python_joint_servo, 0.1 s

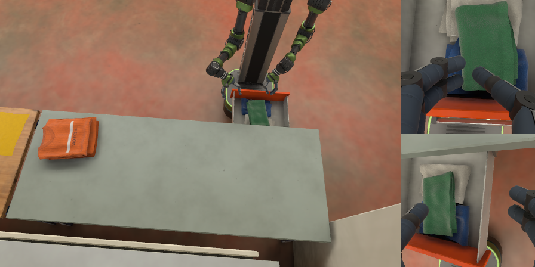R joints 26 1 106 69 -107 69, 517 -239 942, 46 37 -80, 19 -93 -32, 90, tips 0 -54 146, 12 53 147, -12 53 147. L joints -26 -21 119 29 -57 97, 418 42 860, 52 0 -85, 0 -100 0, 8, tips 0 14 146, 12 -12 147, -12 -12 146. Torso joints 663. Base. Camera 1562 -396 2599, -40 -2 -91, -8 100 2
right.servo_j([0.449, 0.022, 1.858, 1.211, -1.863, 1.208])
right.gripper.move(0.090)
right.move_thumb(0.000, -0.054, 0.146)
right.move_index(0.012, 0.053, 0.147)
right.move_middle(-0.012, 0.053, 0.147)
left.servo_j([-0.454, -0.366, 2.075, 0.502, -0.994, 1.699])
left.gripper.move(0.008)
left.move_thumb(0.000, 0.014, 0.146)
left.move_index(0.012, -0.012, 0.147)
left.move_middle(-0.012, -0.012, 0.146)
torso.move(0.663)
base.move(0.000, 0.000, 0.000)

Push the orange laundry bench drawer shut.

right.servo_j([0.448, 0.022, 1.860, 1.211, -1.863, 1.210])
left.servo_j([-0.463, -0.376, 2.075, 0.500, -0.977, 1.699])
left.move_index(0.012, -0.012, 0.146)
